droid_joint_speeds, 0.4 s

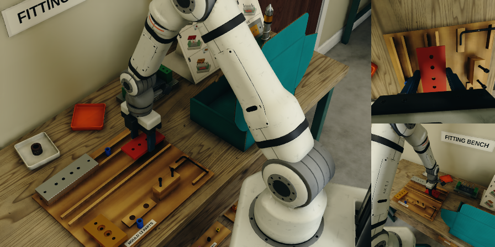R joints 29 36 118 1 26 91, 467 -220 943, 1 0 -100, -86 51 -1, 58. Torso joints 610. Base. Camera 137 646 1913, 17 -69 -70, -97 -23 0

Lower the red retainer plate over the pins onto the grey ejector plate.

[0.23, -0.04, -0.40, 0.00, 0.44, -0.23, 0.56, 0.000, 0.000, 0.000, 0.000]
